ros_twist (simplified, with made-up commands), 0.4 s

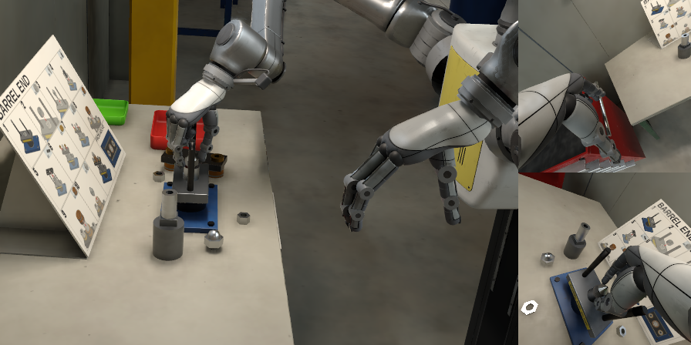R 623 -38 112, 0 0 -100, 85 52 0, 18, tips 15 27 134, 17 74 135, 6 47 80, -11 43 71. L 417 531 319, 0 0 -100, -100 0 0, 104, tips 9 10 133, 25 -112 135, 7 -113 135, -11 -113 131. Base. Camera 725 1292 750, -16 -88 -44, -99 13 8

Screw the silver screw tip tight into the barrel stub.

right_twist: {linear: {x: 0.001, y: 0.000, z: 0.001}, angular: {x: 0.01, y: 0.01, z: -0.38}}
right_gripper: {position: 0.010}
right_thumb: {thumb_x: 0.001, thumb_y: 0.010, thumb_z: 0.000}
right_index: {index_x: 0.001, index_y: -0.017, index_z: 0.001}
right_middle: {middle_x: 0.000, middle_y: 0.000, middle_z: 0.000}
right_ring: {ring_x: 0.000, ring_y: 0.000, ring_z: 0.000}
left_twist: {linear: {x: 0.000, y: 0.000, z: 0.000}, angular: {x: 0.00, y: 0.00, z: 0.00}}
left_gripper: {position: 0.104}
left_thumb: {thumb_x: 0.000, thumb_y: 0.000, thumb_z: 0.000}
left_index: {index_x: 0.000, index_y: 0.000, index_z: 0.000}
left_middle: {middle_x: 0.000, middle_y: 0.000, middle_z: 0.000}
left_ring: {ring_x: 0.000, ring_y: 0.000, ring_z: 0.000}
cmd_vel: {linear: {x: 0.000, y: 0.000}, angular: {z: 0.000}}
